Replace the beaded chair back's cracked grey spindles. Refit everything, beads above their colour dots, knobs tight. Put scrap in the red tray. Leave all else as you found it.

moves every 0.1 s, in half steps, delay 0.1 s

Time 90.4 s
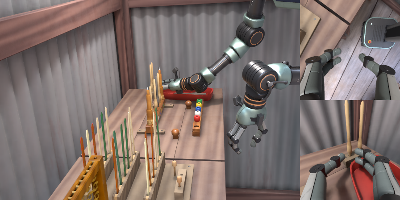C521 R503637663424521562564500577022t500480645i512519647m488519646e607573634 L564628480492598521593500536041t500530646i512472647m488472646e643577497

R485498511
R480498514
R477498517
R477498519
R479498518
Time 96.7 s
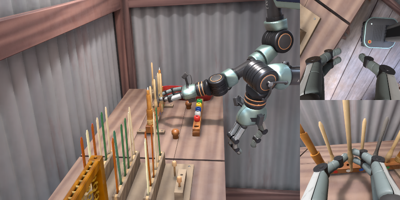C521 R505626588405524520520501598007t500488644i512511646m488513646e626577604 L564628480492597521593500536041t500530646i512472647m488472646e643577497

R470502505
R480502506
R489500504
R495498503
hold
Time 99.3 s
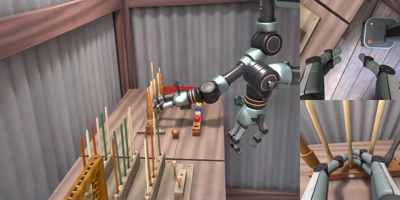C521 R497633588405524518519501598007t500488644i512511646m488513646e615578603 L565628480492597521593500536041t500530646i512472647m488472646e643577497

hold
R505516503t500529483i500473485
R505520503499498498500
R506522501498498500500
R506524501
R506524501500500498500
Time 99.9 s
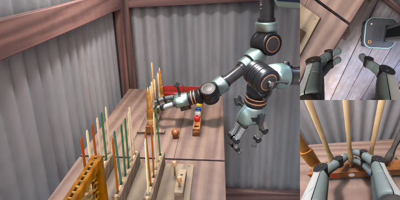C521 R497635588404523517518502598007t500488644i512511646m488513646e614578603 L565628480492597521593500536041t500530646i512472647m488472646e643577497

R506522501500500498500
Rt500530481i500474486m500476488
hold
hold
R504510501498500500500t500516492i500486494m500487495
R502500500498500501500t500499500i500499500m500499500
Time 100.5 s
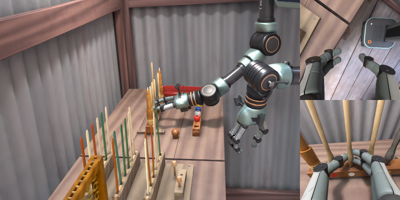C521 R497635588404522518518502598008t500488644i512511646m488514646e614578603 L565628480492597521593500536041t500530646i512472647m488472646e643577497

Rt500499500i500501500m500501500
R502500500t500498500i500503500m500502500
Rt500497500i500504500m500503500
Rt500497500i500504500m500504500
R506498499
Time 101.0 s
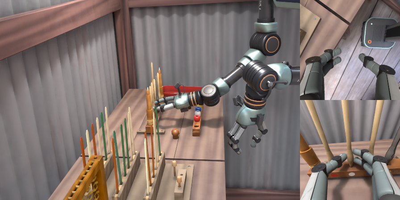C521 R497635588404522517518503598016t500483645i512516647m488517646e614578603 L564628480492597521593500536041t500530646i512472647m488472646e643577497

R513498499t500498500i500504500m500501500
R523498497502500500500t500498500
R532498497t500498501m500500501
R537498499t500498501
R540500505
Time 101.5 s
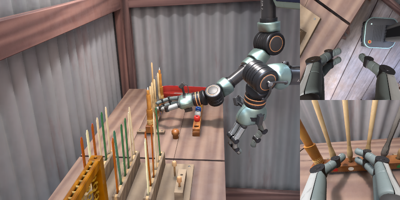C521 R502635587404522518518502598021t500481645i512519647m488519647e618578603 L564628480492597521593500536041t500530646i512472647m488472646e643577497

R536500521
R529500540
R523502559502500500500
R518504570
R513502567
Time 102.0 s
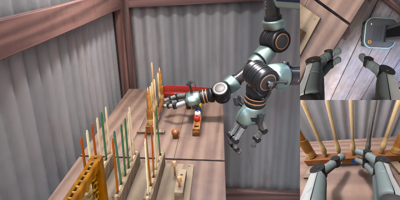C521 R510636597404522518518501598022t500480646i512520647m488519647e626577609 L564628480492597521593500536041t500530646i512472647m488472646e643577497

R511502558501500502500
R511502542
R507500524
R504498511
hold
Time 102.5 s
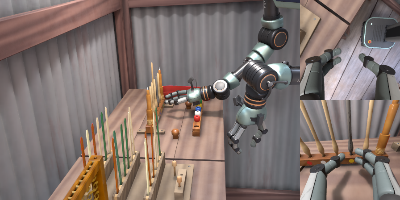C521 R512636609404521518518501598022t500480646i512520647m488519647e628575619 L564628480492597521593500536041t500530646i512472647m488472646e643577497

hold
hold
R498498501
R491500502
R483500504
R476500505500500498500
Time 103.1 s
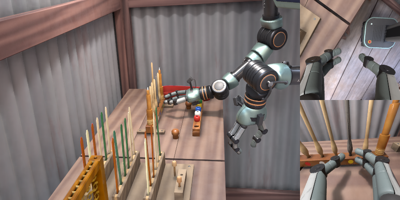C521 R510637610404521518518500598022t500480646i512520647m488519647e626576619 L564628480492597521593500536041t500530646i512472647m488472646e643577497

R472500506
R471500508
R474498506
R481500504
R485498503
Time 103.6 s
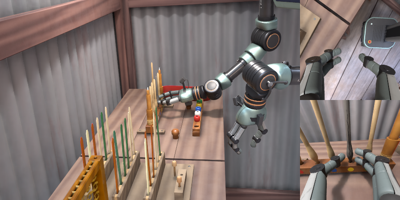C521 R502637611404521518518500598022t500480646i512520647m488519647e619576620 L564628480492597521593500536041t500530646i512472647m488472646e643577497

R491498502
hold
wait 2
Rt500506500i500494500m500494500
hold
Rt500506500i500494500m500494500
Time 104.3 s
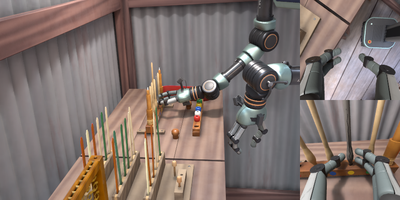C521 R501637611404521518518500598020t500481646i512519647m488518647e618576620 L564628480492597521593500536041t500530646i512472647m488472646e643577497

Rt500501500i500494500m500494500
Ri500497499m500499499
Rt500513495i500491496m500490496
Rt500525488i500483492m500482492
Rt500532481i500477488m500476488
R502496499
